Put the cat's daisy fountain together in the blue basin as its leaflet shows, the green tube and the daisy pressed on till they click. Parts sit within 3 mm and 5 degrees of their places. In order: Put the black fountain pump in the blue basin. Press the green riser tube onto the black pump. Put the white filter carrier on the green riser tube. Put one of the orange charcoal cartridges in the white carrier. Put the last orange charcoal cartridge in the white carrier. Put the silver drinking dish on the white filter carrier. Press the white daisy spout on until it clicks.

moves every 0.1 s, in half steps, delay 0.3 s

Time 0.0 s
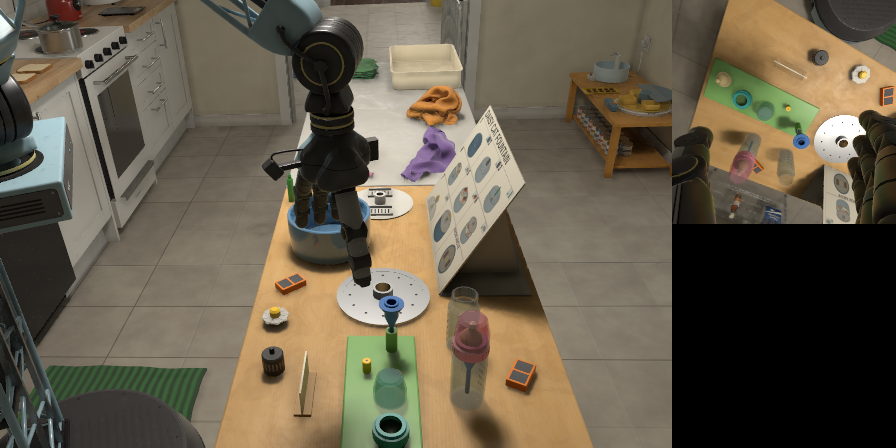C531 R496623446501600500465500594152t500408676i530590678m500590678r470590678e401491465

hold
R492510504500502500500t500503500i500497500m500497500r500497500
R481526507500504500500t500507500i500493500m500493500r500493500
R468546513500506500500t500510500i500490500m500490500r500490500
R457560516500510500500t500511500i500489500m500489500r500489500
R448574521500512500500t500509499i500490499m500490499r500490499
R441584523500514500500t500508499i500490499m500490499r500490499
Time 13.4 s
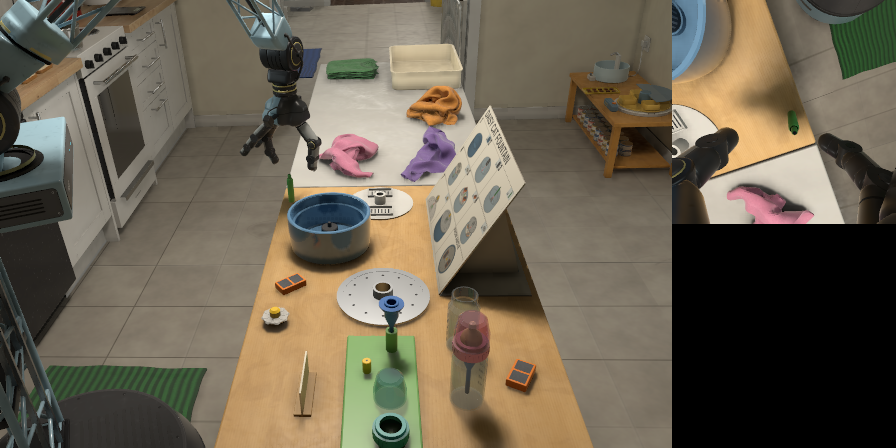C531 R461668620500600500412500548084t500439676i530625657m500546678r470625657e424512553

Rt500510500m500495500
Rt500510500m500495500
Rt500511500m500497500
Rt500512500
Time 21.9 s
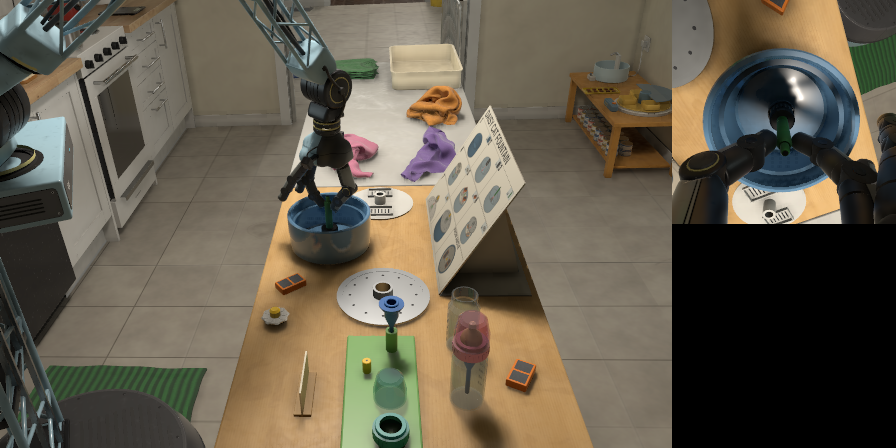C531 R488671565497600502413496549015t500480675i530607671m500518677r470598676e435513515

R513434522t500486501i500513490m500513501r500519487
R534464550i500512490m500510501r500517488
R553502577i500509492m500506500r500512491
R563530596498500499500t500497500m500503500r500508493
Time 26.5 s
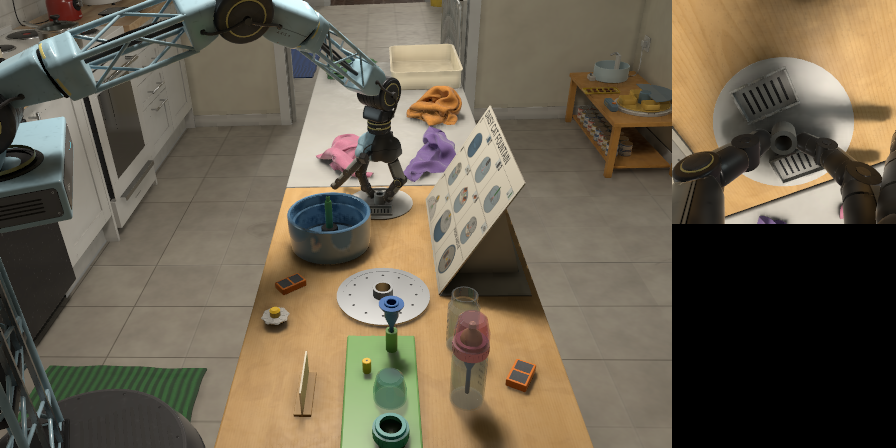C531 R520693614500600500414500551024t500474675i530620661m500522677r470621661e450557550

R501436498i500492505m500474489r500492505
R497418495i500492505r500492505
R492402485t500516495m500475490r500492505
R477402468t500515495i500494503m500476490r500492505
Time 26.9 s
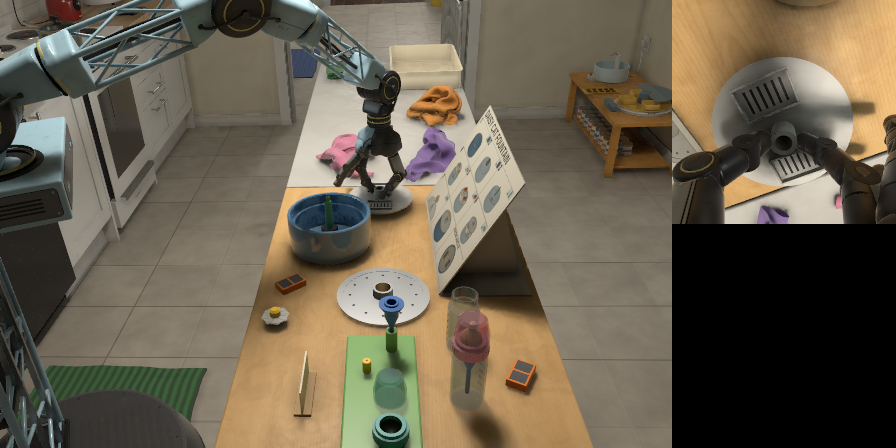C531 R520685614500600500414500551023t500475675i530610669m500522677r470610668e449552549

R463416442i500495502r500493504
R448434422499498502500i500495502m500477491r500496502
R443446410t500514495i500495502
R439454409i500495502m500478491r500498501
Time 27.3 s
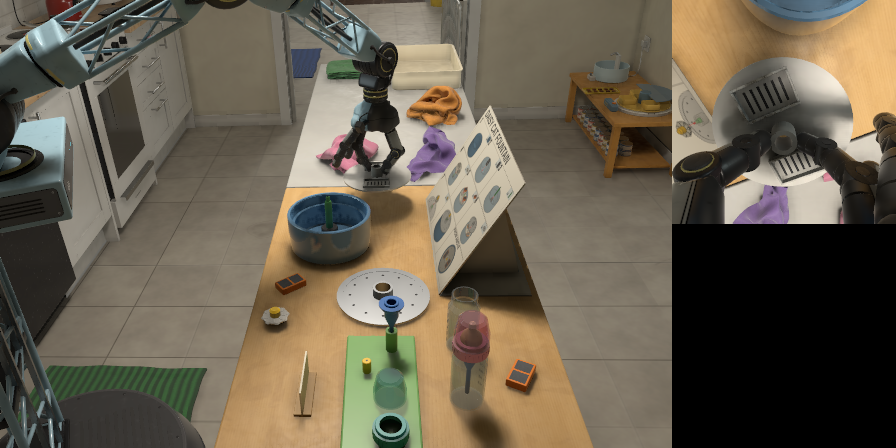C531 R516667608501600500414501551023t500475675i530601674m500522677r470601674e444535542

R437462407500500503500r500498501
R435472403
R437484402500498503500
R440494410
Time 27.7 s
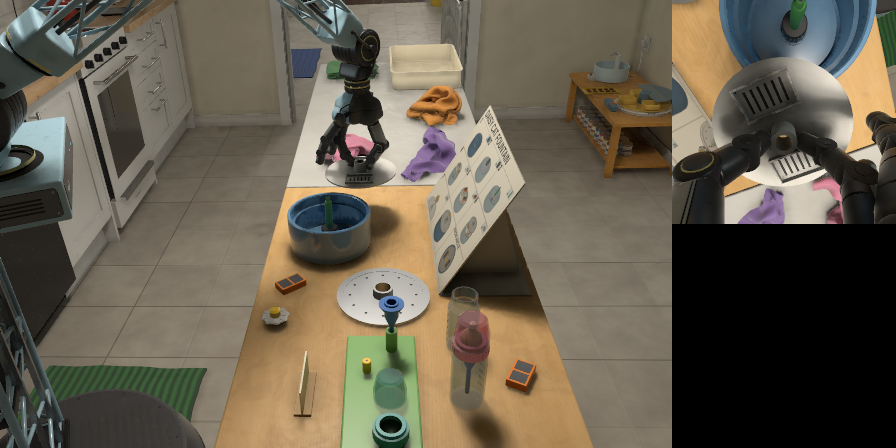C531 R504658590501600500413501550023t500475675i530595676m500522677r470598675e436517529

R447500423
R460500439
R471502454
R481500470
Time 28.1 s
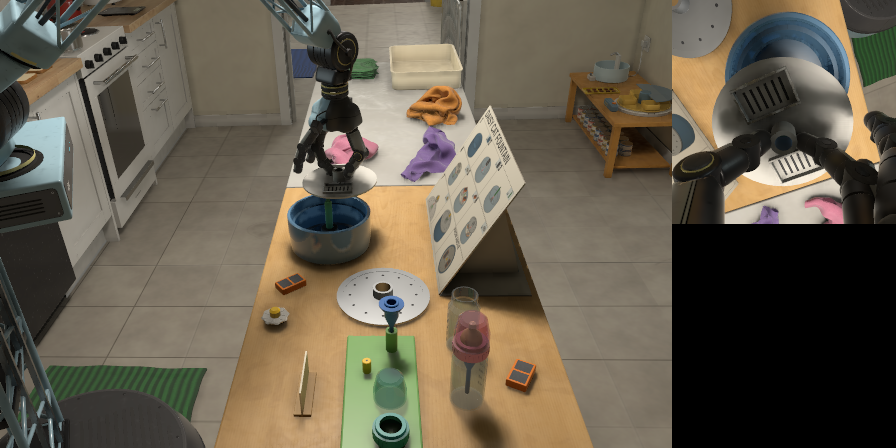C531 R493656574501600501413500549023t500475675i530595676m500522677r470598675e430508520

hold
hold
hold
R500500500
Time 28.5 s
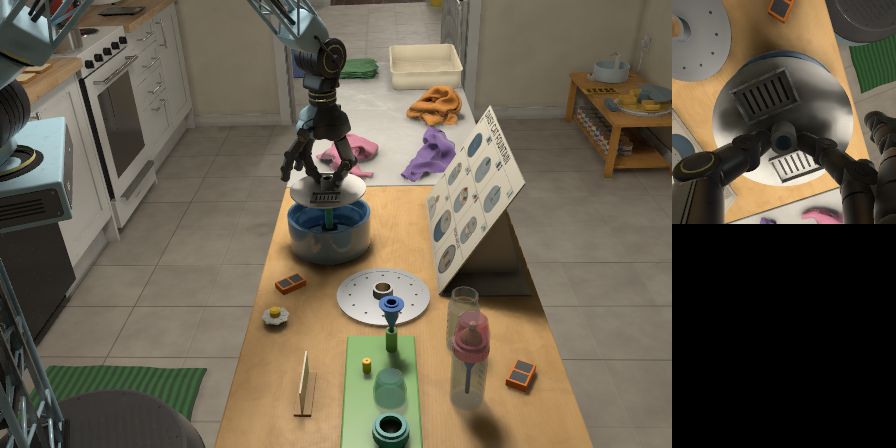C531 R487656565500600500413500549023t500475675i530595676m500522677r470598676e426503515

hold
R501508498499500502500
R501516498
R501524498
R498528499500500503500
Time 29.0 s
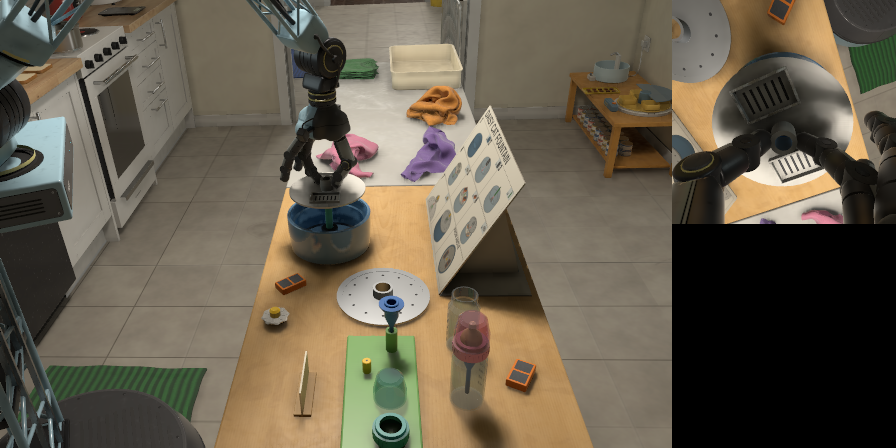C531 R487656565500600500413500549023t500475675i530595676m500522677r470598676e427503515

R498528499
R501526498
R500520500
R500516500
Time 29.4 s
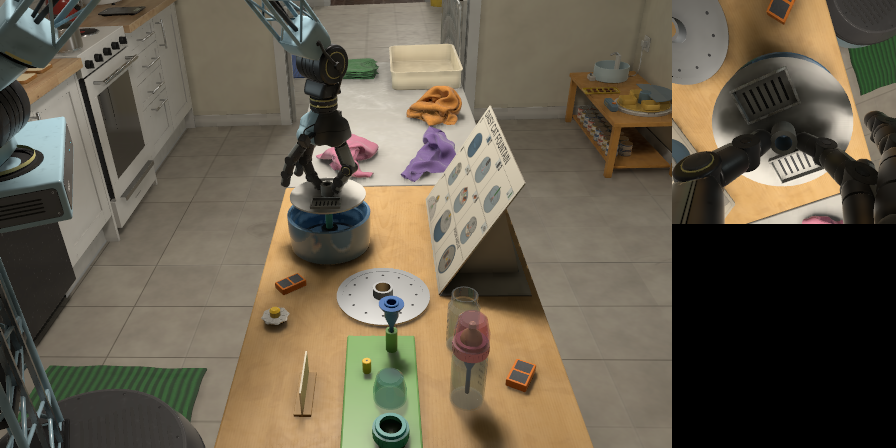C531 R487661565498600500413498549023t500475675i530595676m500522677r470598676e430507515

R500510500
hold
hold
hold
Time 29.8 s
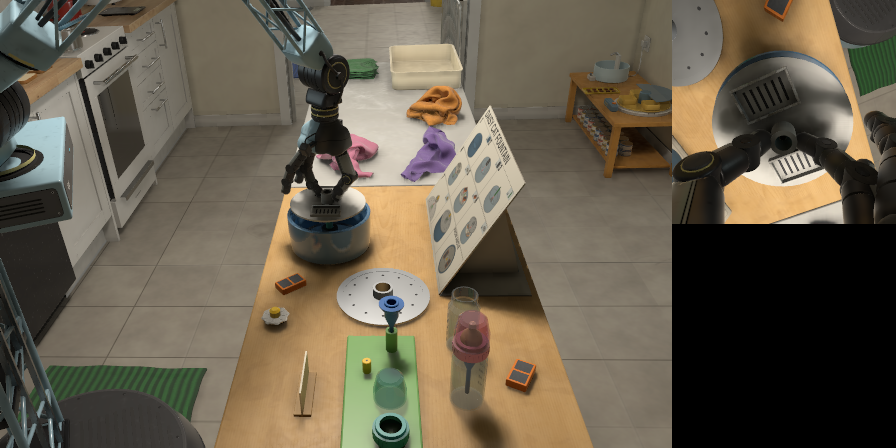C531 R488665565498600500413498549023t500475675i530595676m500522677r470598676e432509516

hold
Ri500512494r500511493
Rr500512493
Ri500512493r500512493
Ri500512492r500512492
Ri500512492r500512492
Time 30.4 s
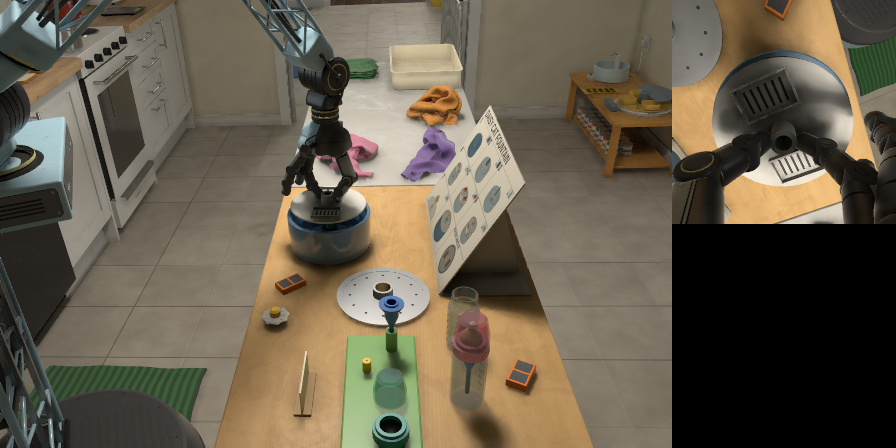C531 R487665565498600500413498549023t500475675i530600674m500522677r470602673e432509516

Ri500512492r500511491
Ri500509493r500511491
Ri500508494
hold
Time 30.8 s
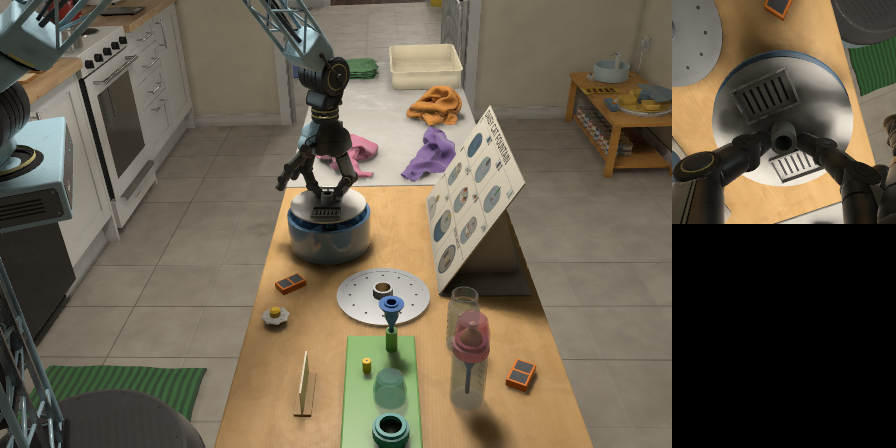C531 R487665565498600500413498549023t500475675i530613666m500522677r470615665e432509516

hold
R500510500
R500522500
R500534500
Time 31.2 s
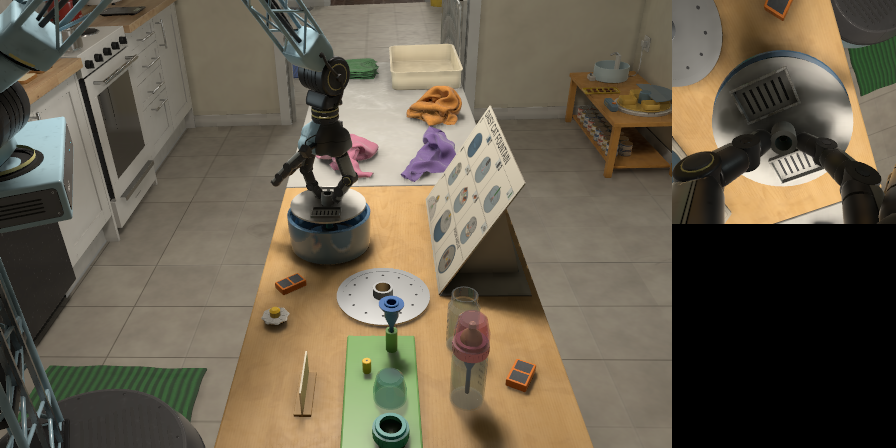C531 R488665565498600500413498549023t500475675i530625657m500522677r470626656e432509516

R500538500
R498536499
R500530500
R500522500
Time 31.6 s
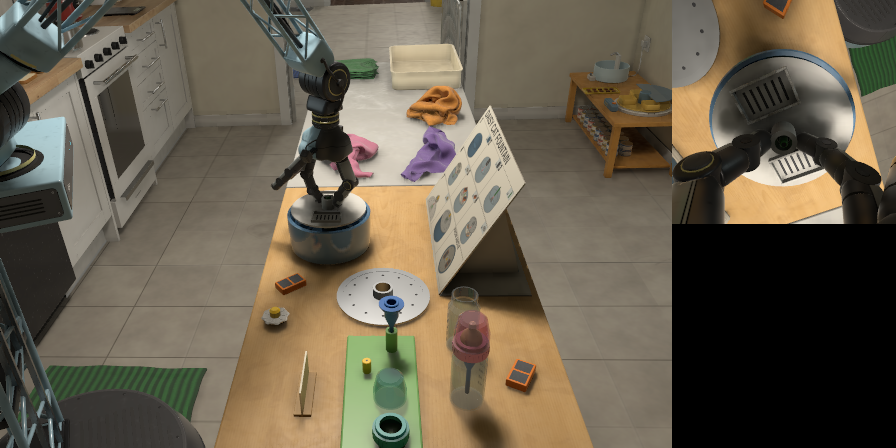C531 R488670565498600500413498549023t500475675i530624657m500522677r470626656e434512517

R500514500
hold
hold
hold
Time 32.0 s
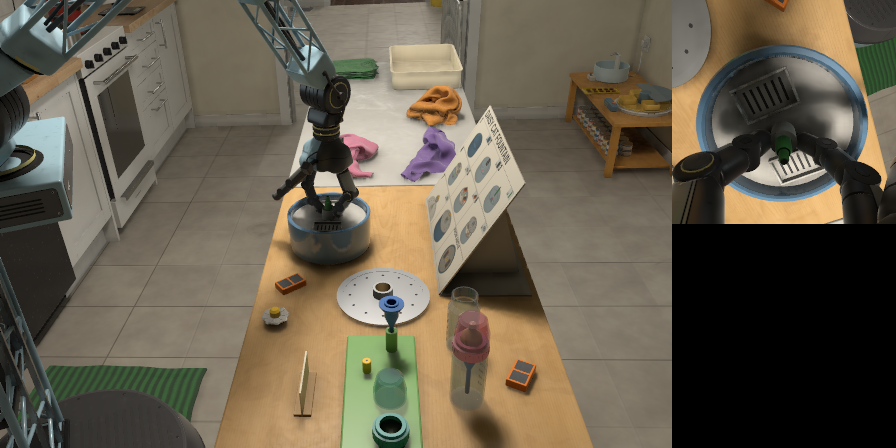C531 R488676565498600500413498549023t500475675i530624657m500522677r470626656e436515518

Rt500507498i500501499m500489496r500501499
R500498500t500501500i500499500m500499500r500499500
Rt500499500i500499500m500501500r500499500
Ri500501499
R500498500t500499500m500500499r500503497
R500496500t500499500
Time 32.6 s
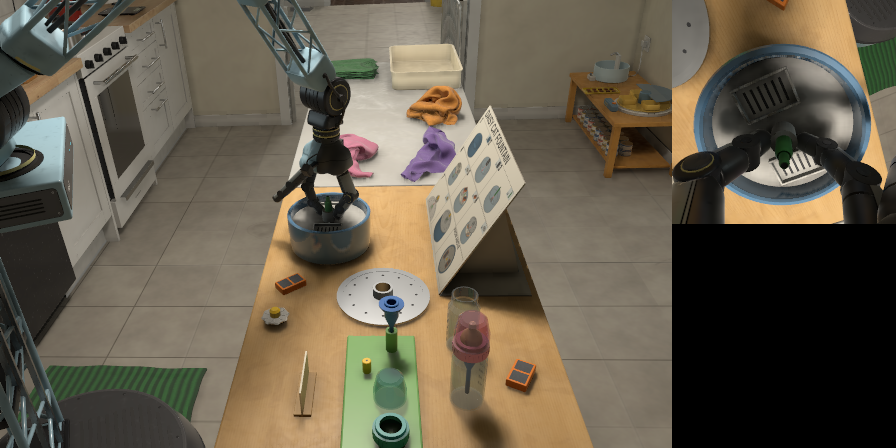C531 R488676565498600500413498549025t500475675i530624658m500523678r470626656e437515519

R498482499t500495500m500504500
R498466499t500490500m500510500r500504496
R500446500t500489500m500510500
R500432500t500494500m500507500
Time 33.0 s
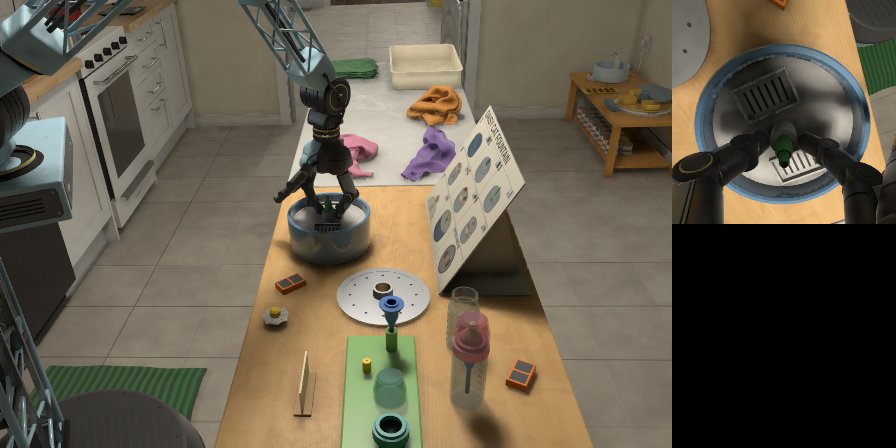C531 R488676565498600500413498549028t500473676i530622660m500525678r470621660e437515519

R503420500r500505496
R500418500i500503497
R500430500r500504497
R500446500r500501499
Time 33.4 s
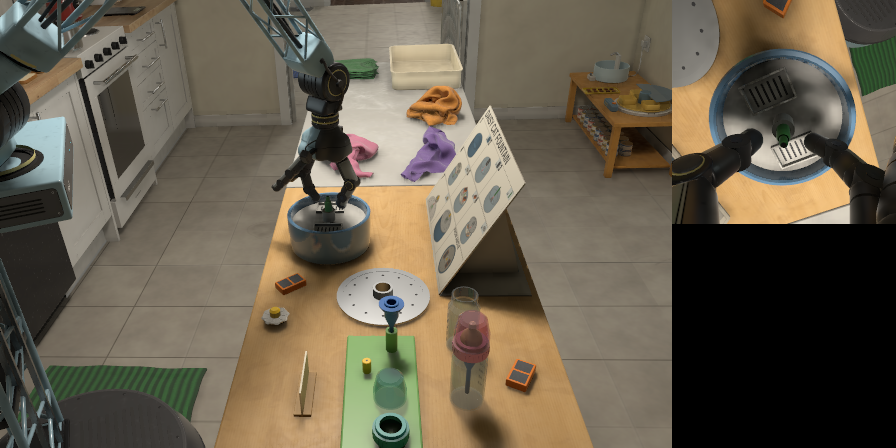C531 R488664565498600500413499549047t500463676i530622659m500534678r470621660e430507515

R500470500
Rr500499501
Rr500501499
hold
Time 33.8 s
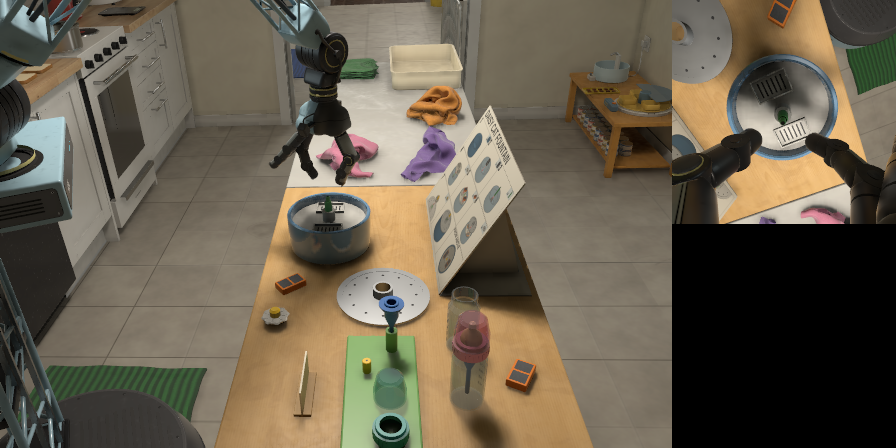C531 R488651565498600500413499549048t500463676i530622659m500534678r470625657e425501513

Rr500501499
B501500497
B503500489
B505500476
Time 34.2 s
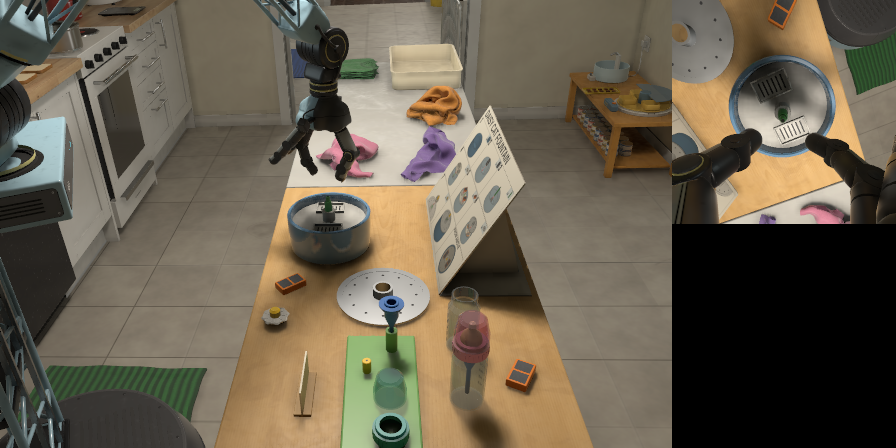C531 R487651565498600500413498549048t500463676i530622659m500534678r470624658e425501513

R503500497 B508500463
B511499451
R503500497 B514499441
B516499433
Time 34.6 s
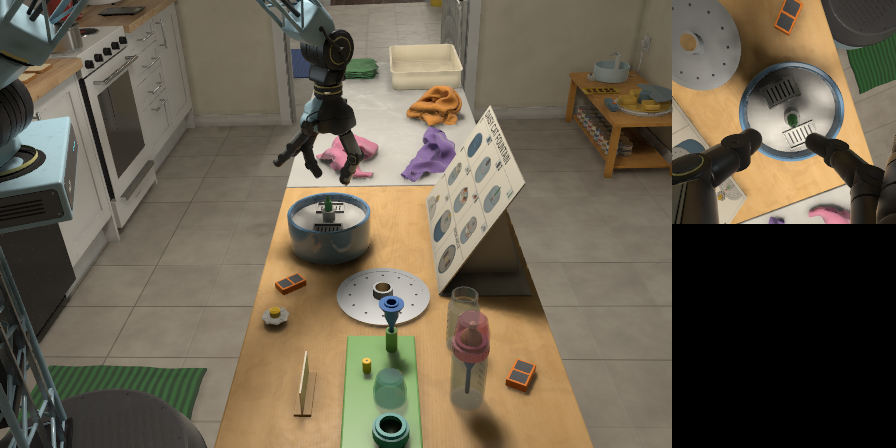C531 R492651556498600500416499554048t500463676i530622659m500534678r470623658e427501508

R500500497 B517499428
B518499423
B518499421
B518499422
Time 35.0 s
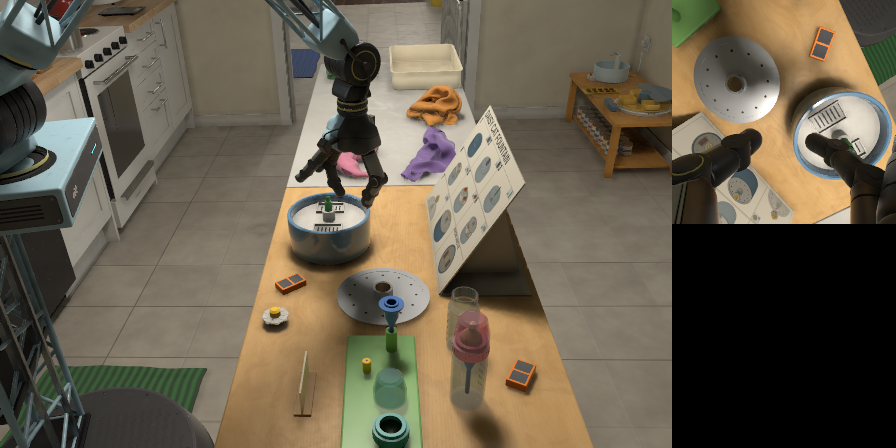C531 R505651526498600500427498568048t500463676i530622659m500534678r470623658e432501491

B518499426
B517499432
B514499439
B511499449
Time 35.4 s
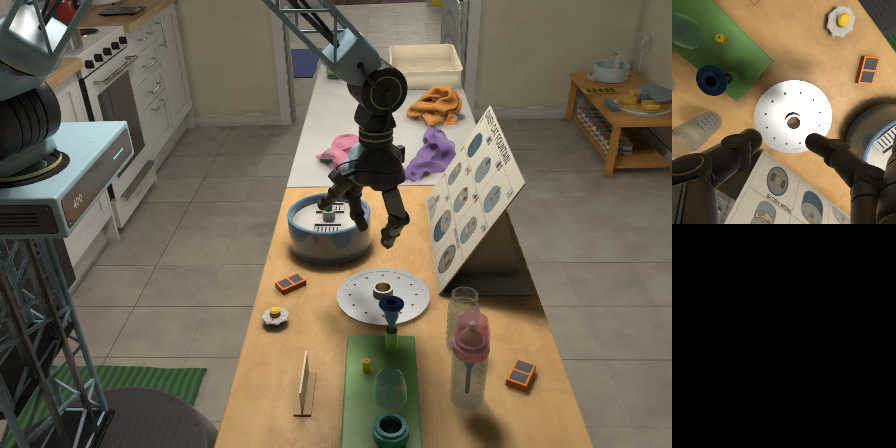C531 R512651493498600501441498581048t500463676i530622659m500534678r470623658e433501474

B509500461
R500500503 B507500474
R502500504 B503500487
R500500506
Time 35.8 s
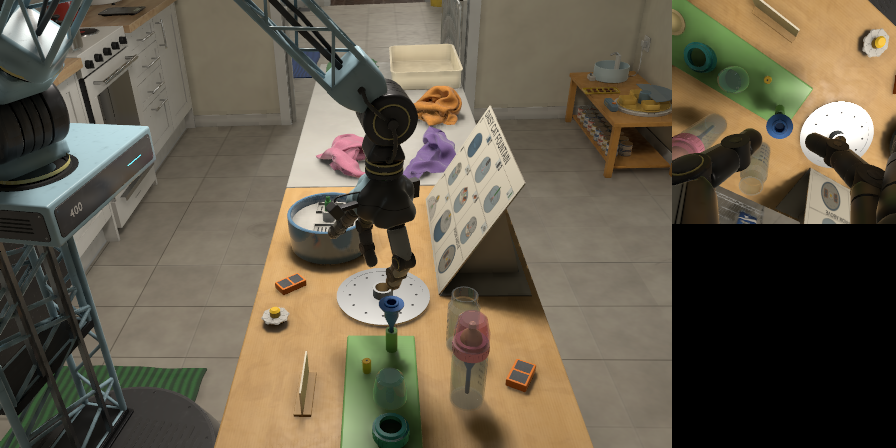C531 R513651462498600501456498590048t500463676i530622659m500534678r470623658e432501455

R499498504
hold
hold
hold
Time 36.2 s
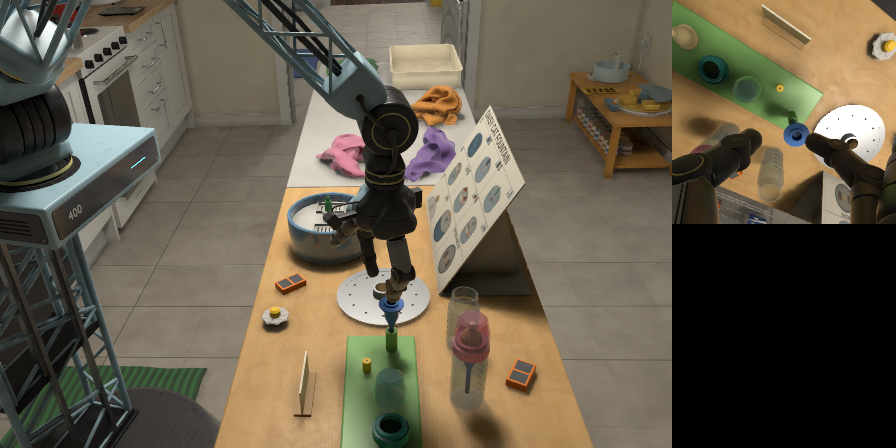C531 R513651459498600501458498591048t500463676i530622659m500534678r470623658e432501453

hold
hold
hold
R518496497500506500500t500497500m500503500
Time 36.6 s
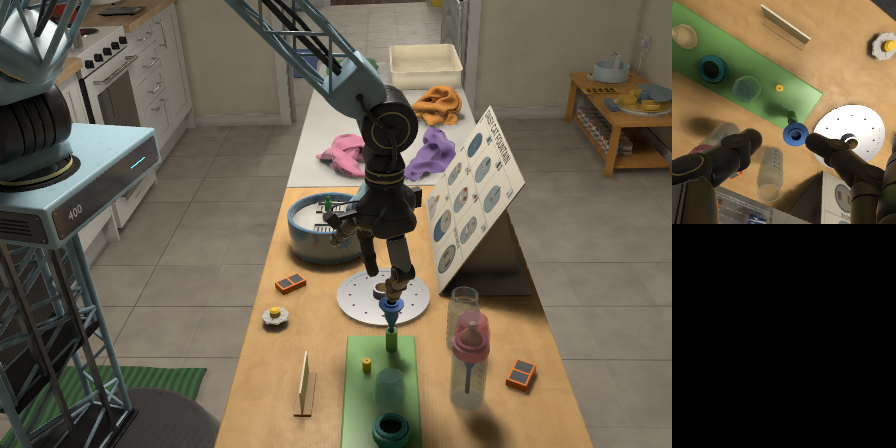C531 R513651459498600501458498591048t500463676i530622659m500534678r470623658e432501453

R539492494499512502500t500493500m500507500
R563488491499520502500t500490500m500510500
R574486490499524502500t500488500m500512500
R588482486499530502500t500490500
R599482485497532503500
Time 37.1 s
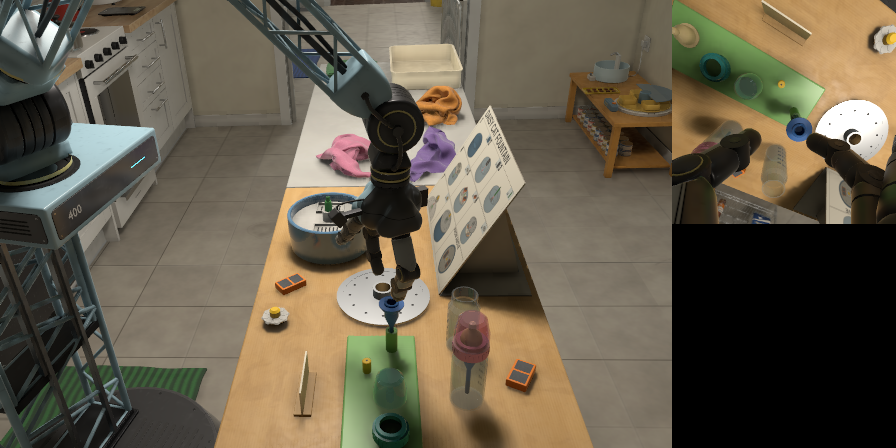C531 R518650458498600501463498593055t500460676i530622659m500538678r470623658e435504454

R608488484499534504500
R608494484497534503500
R608498481499534502500
R606500483499532502500
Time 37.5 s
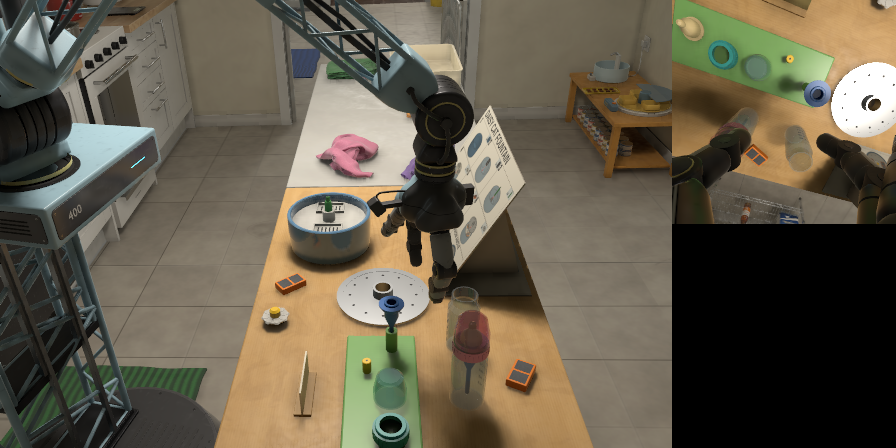C531 R536646455496600501483498599075t500450676i530622659m500548678r470623658e446513456

R602508484499532502500
R598518486497532503500
R583540486497532503500
R566568490499532502500
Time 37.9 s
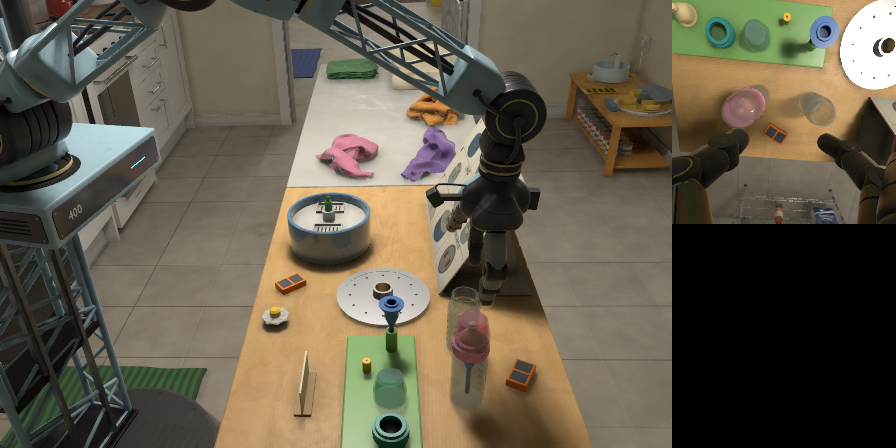C531 R555645452494600502504498600076t500449676i530622659m500548678r470623658e456526458

R538592493497534500500
R517602496499534502500
R503594500500530500500
R498584499500524500500
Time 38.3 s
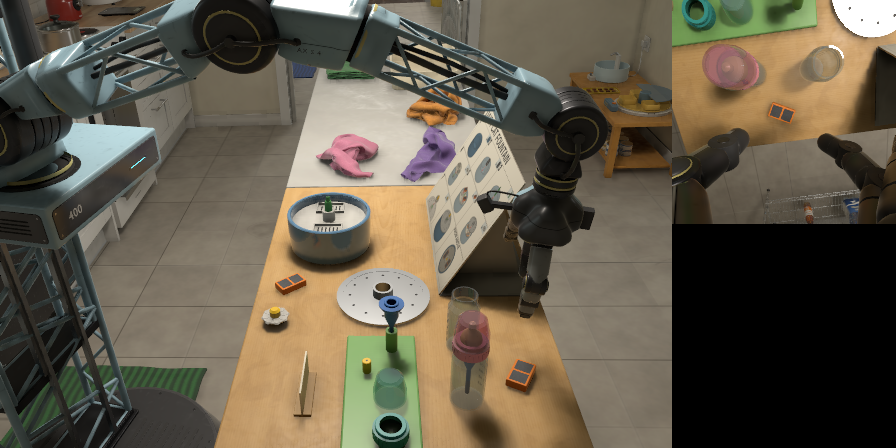C531 R572653450491600504526499597076t500449676i530622659m500548678r470623658e469548462

R498562499498518499500
R498546499500514500500
R500526500500508500500
hold
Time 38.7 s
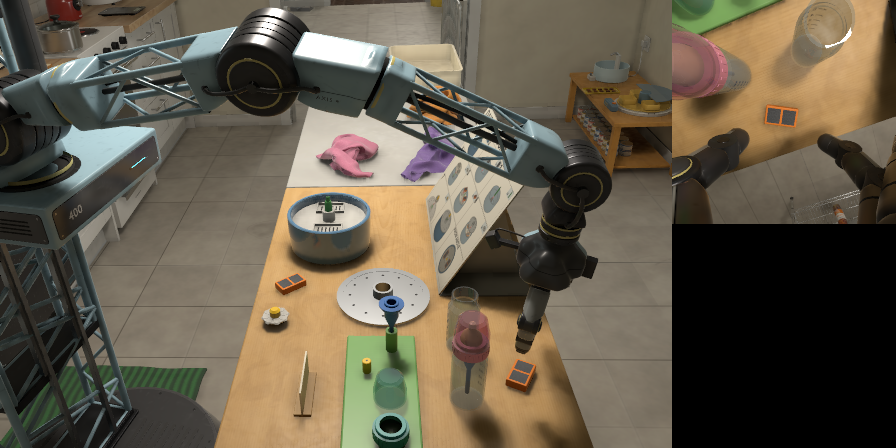C531 R574671449491599505546499589076t500449676i530622659m500548678r470623658e473562462

hold
hold
hold
R498516499
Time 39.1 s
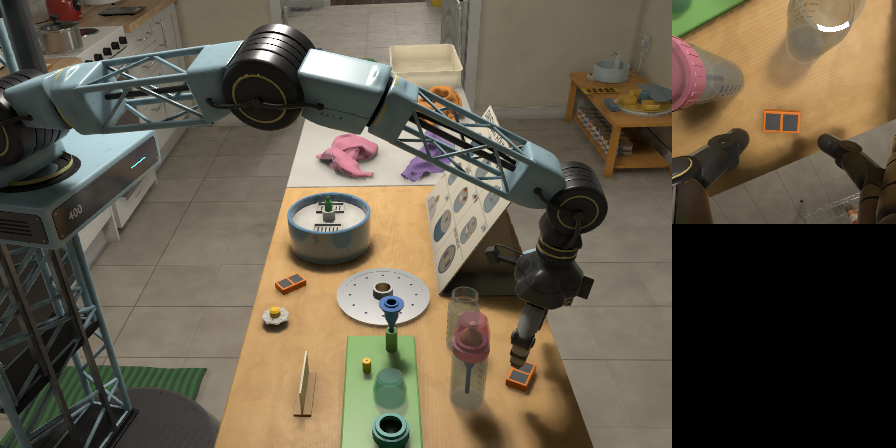C531 R574678449491599506552500586076t500449676i530622659m500548678r470623658e474566462

R498532499
R497554497500502500500
R497562497
R496560499
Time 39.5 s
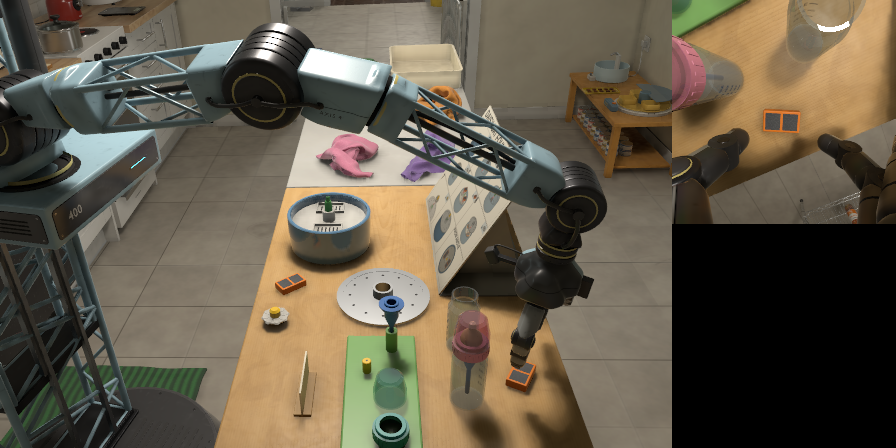C531 R574678449491599506551500586076t500449676i530622659m500548678r470623658e474566462

R497552500
R500536500
R500524500
hold
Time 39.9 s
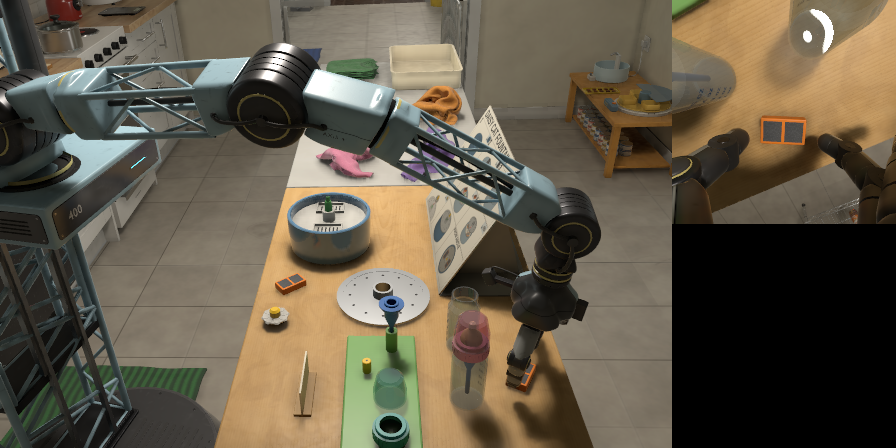C531 R573691449491599506552500585076t500449676i530622659m500548678r470623658e476576462

hold
R500500500
hold
hold
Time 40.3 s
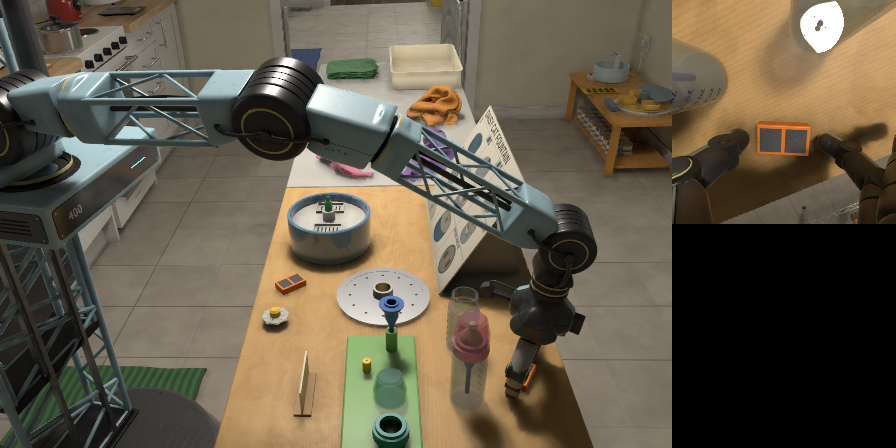C531 R573695449491599506552500585076t500449676i530622659m500548678r470623658e476578462

Rt500504500i500503498m500497500
Rt500507500m500493500
Rt500510500m500490500
Rt500503500i500501499m500496500r500501499
Rt500509499i500496504m500486498r500499501
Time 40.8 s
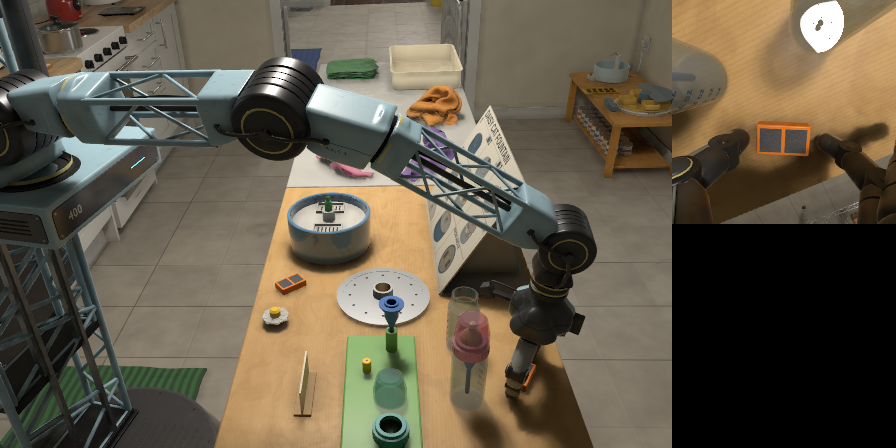C531 R574695449491599506552500585072t500451676i530623658m500546678r470623658e476578462

Rt500517496i500493506m500475494r500495504
Rt500523495m500467491r500492507
Ri500492506m500472492r500491507
R500492500i500492506r500492506
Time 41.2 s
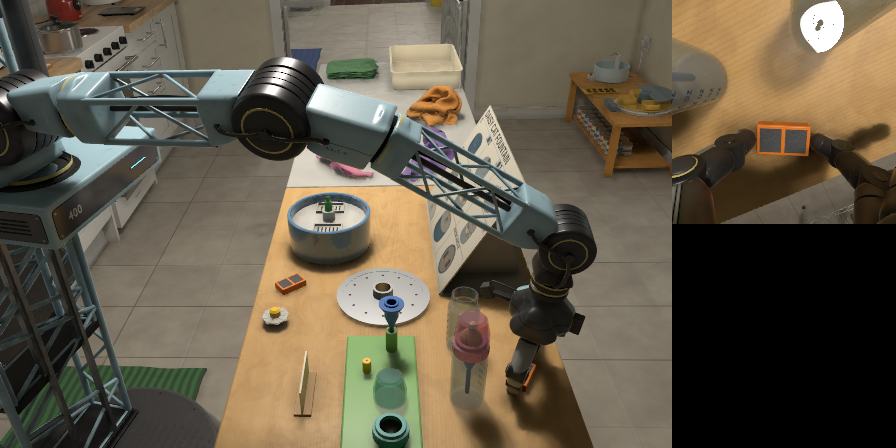C531 R574695449491599506552500585057t500457676i530623658m500537677r470622659e476578462

R500478500t500518497i500492506m500476494r500492506
R500456500500502500500t500515497i500492505m500478495r500492505
R500436500500506500500t500514498i500492505m500480496
R498416499500510500500t500512498i500492505m500482496r500498501
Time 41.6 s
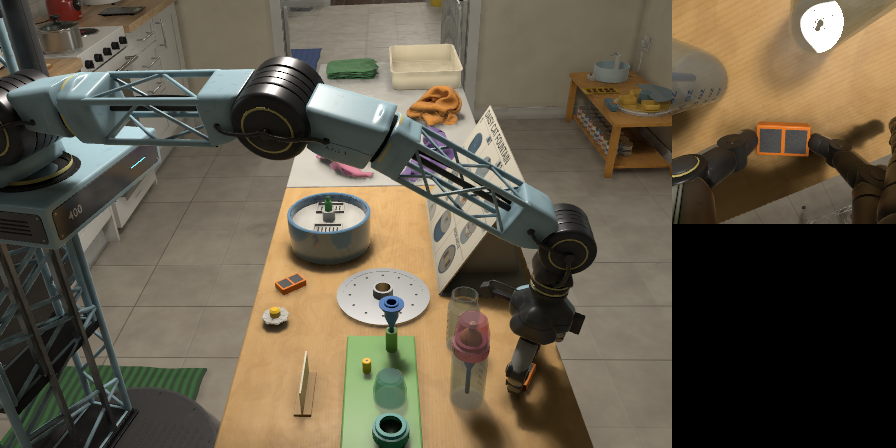C531 R573694449491599506552500585054t500460675i530612667m500537677r470612668e476577462

R498398499500514500500t500511498i500492505m500484496r500496502
R498386499500518500500t500510498i500494503m500485497r500495503
R499382502502520501500t500509498i500497501m500486497
R486394520500520503500i500499500r500496502
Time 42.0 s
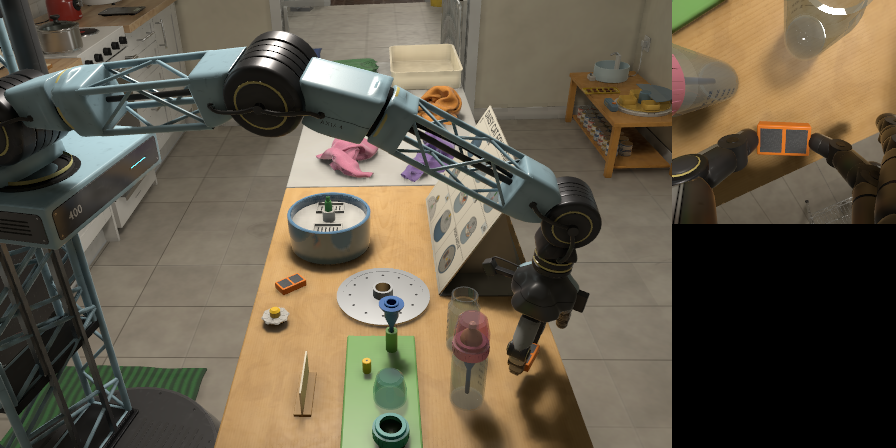C531 R573678449492599506557500582054t500460676i530603673m500537678r470606671e474564462

R466416547500518503500i500497501m500487497
R445442574499518502500i500496502
R433462585500518500500i500496502r500498501
R426472587502518501500
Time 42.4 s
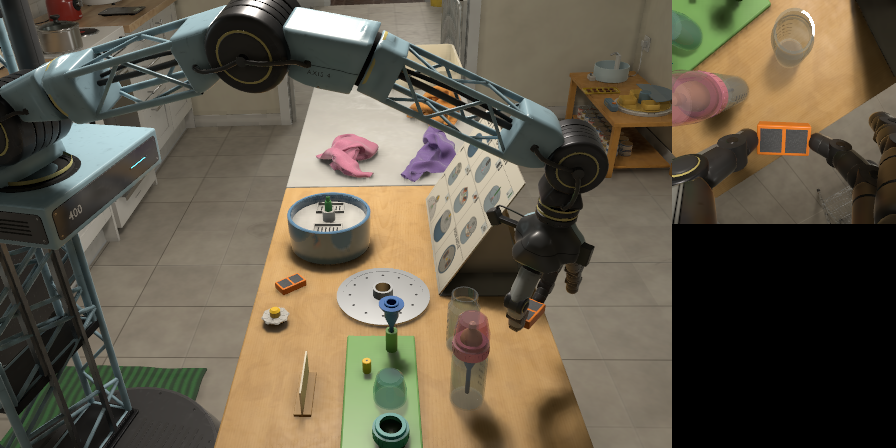C531 R571658453492599507568500573055t500459676i530599675m500537678r470600674e469547464

R422476586502518501500t500509499m500485497r500497501
R419480586502520501500
R419486586502520501500
R418494585500518503500r500498501
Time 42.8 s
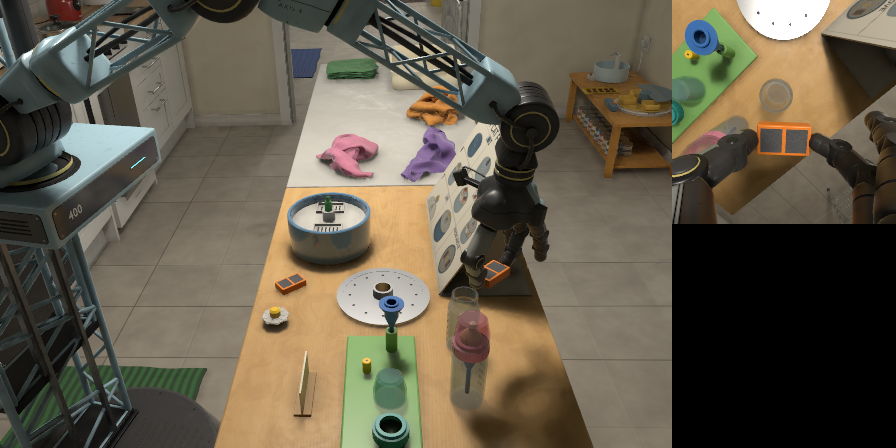C531 R559652468494599508576500565055t500460676i530595676m500538678r470598675e463530469

R419500583500518503500m500487497
R416506584502518501500
R416506584502518501500t500508498
R418508585500518500500m500488498
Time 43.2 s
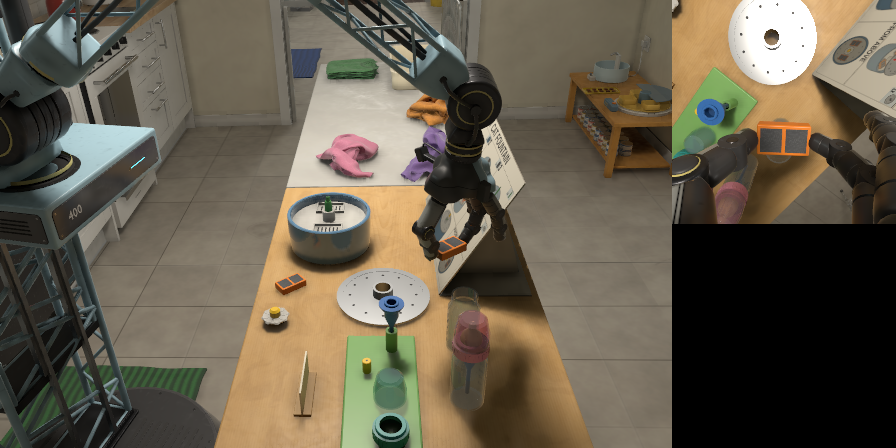C531 R540650487495599509585500553055t500459676i530595676m500537678r470595676e452511479

R419508586499518502500
R421508587500518503500m500487498
R422508589502518501500
R427508590502518501500
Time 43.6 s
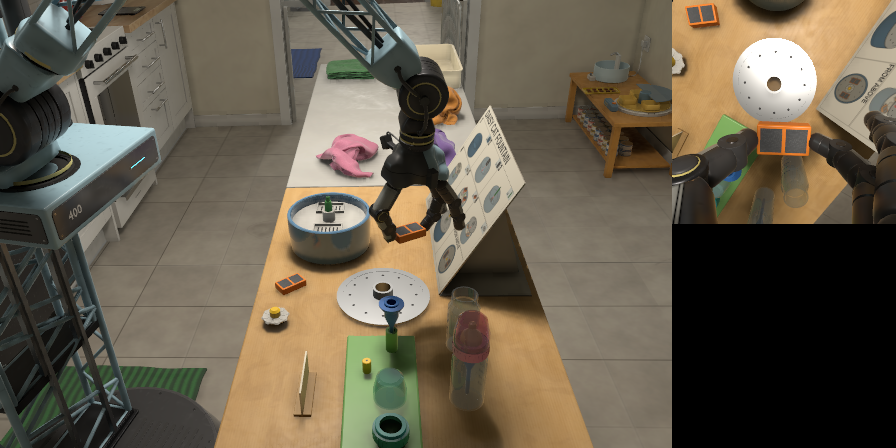C531 R524652504496599509591500542055t500459676i530595676m500538678r470595677e445502488

R428508594500518500500
R433508595500520500500
R436510598500520500500
R440508601500518503500
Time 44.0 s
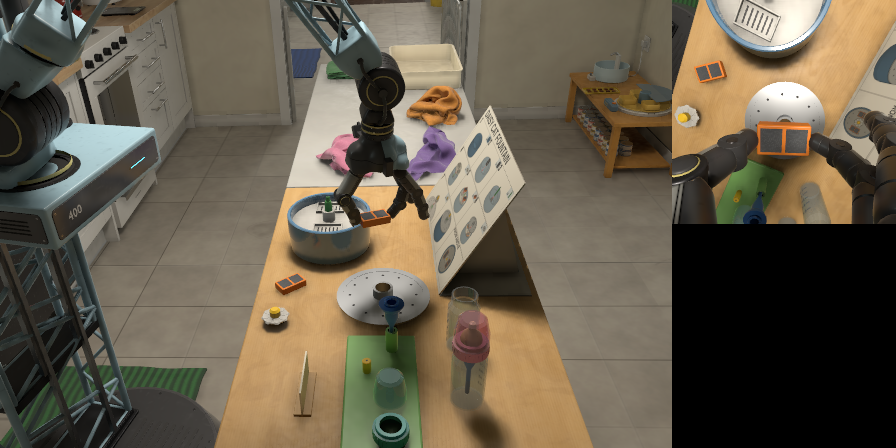C531 R509654523497599510595500530055t500459676i530595676m500538678r470595677e440496499

R445508605500516503500
R454508607502518501500t500507499m500488497
R461508608500518500500
R467510611500518500500
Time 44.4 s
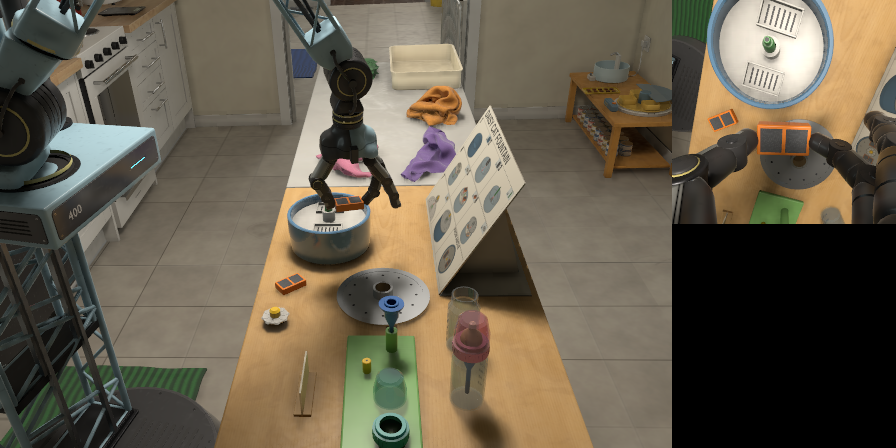C531 R497655543498599510599501517055t500459676i530595676m500538678r470595677e436493511

R472512613500518500500
R481518599500516500500t500508499m500487497
R489530578501514498500
R494542550501512498500
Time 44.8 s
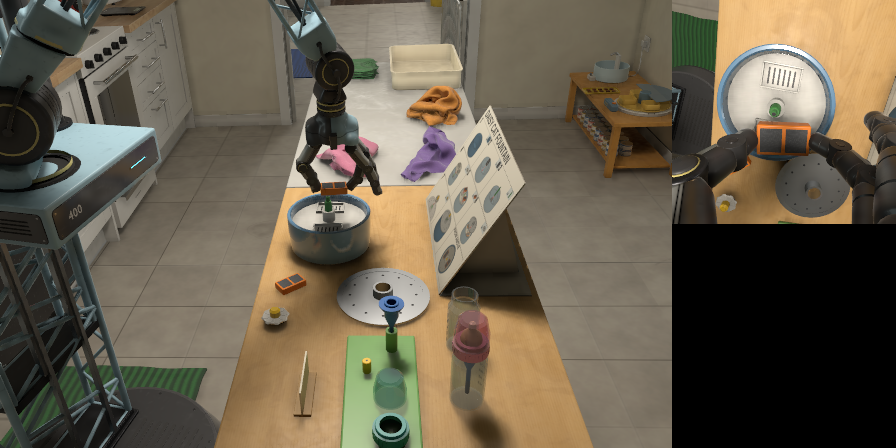C531 R490658565499599511600501504055t500459676i530595676m500537678r470595677e433494526

R498542524501510498500
R499530507
R499514502
R500504500500500500500
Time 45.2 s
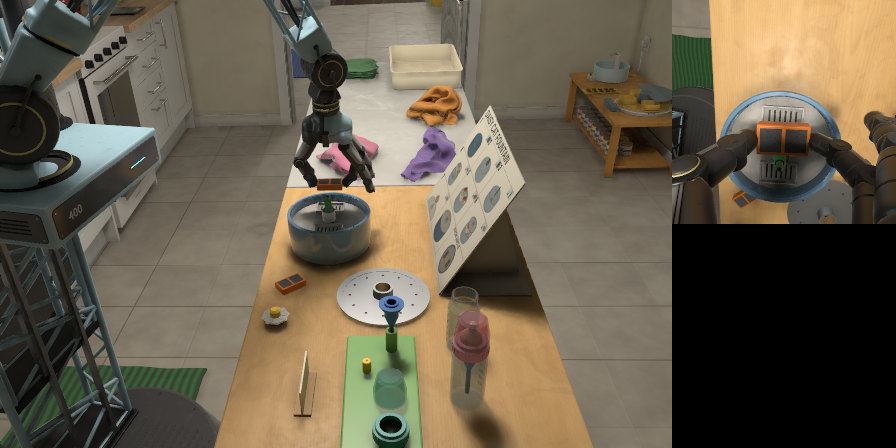C531 R489665577500599511600500495055t500459676i530595676m500537678r470595677e435499536

hold
hold
Ri500508496m500487497r500509495
Ri500512493r500513493
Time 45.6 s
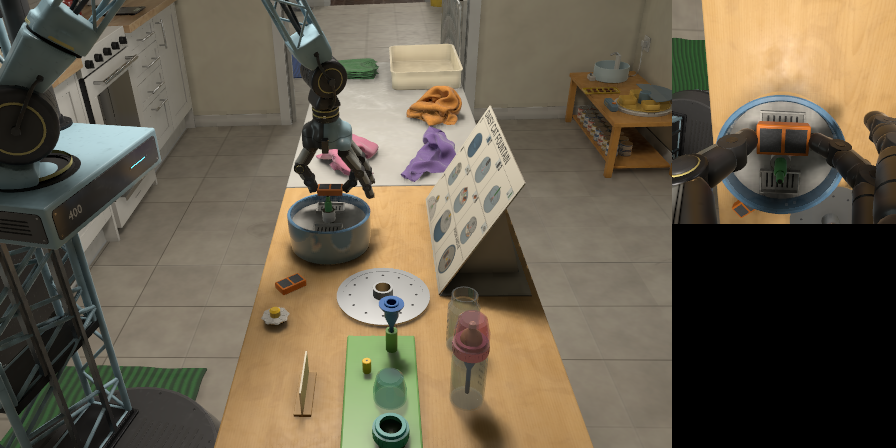C531 R489667577500599511600500494055t500459676i530595676m500537678r470595677e436500537

Ri500512493
Ri500512493r500512493
Ri500512492r500512492
Ri500512492r500512492
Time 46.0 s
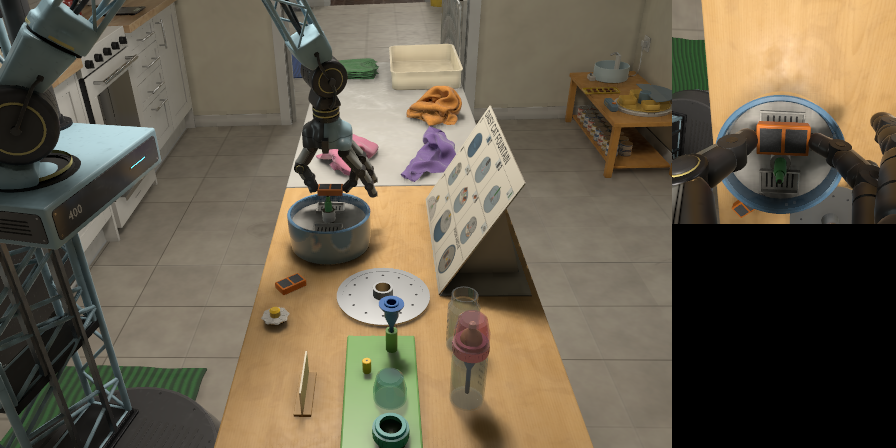C531 R489667577500599511600500494055t500459676i530605671m500537678r470605671e436500537

Rt500509498i500511491r500511491
Ri500510491r500509492
hold
hold
